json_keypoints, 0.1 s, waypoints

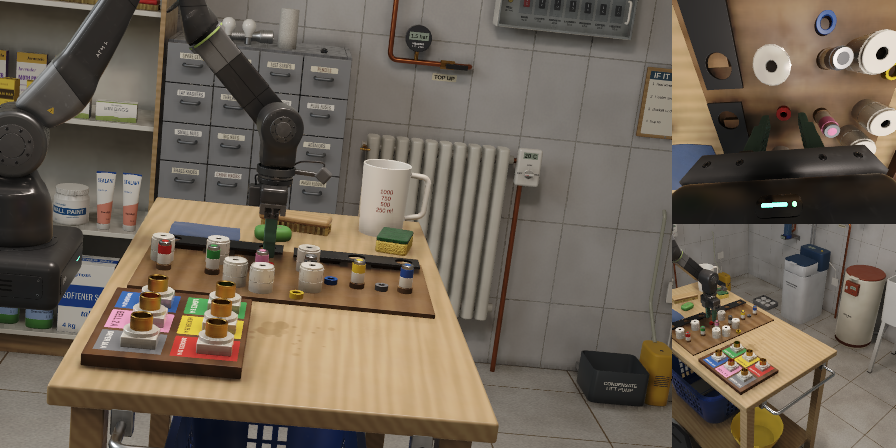R 522 10 899, 0 0 -100, 0 -100 0, 40. Base. Camera 502 -1957 1447, 7 97 -24, 99 -4 10
{"arm": {"points": [522.0, 9.7, 1018.5, 521.8, 39.9, 898.6, 522.0, -20.2, 898.5]}, "base": [0.0, 0.0, 0.000]}

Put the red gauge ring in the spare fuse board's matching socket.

{"arm": {"points": [522.4, 9.5, 1007.1, 522.3, 39.6, 887.1, 522.3, -20.5, 887.1]}, "base": [-0.3, -0.1, 0.000]}
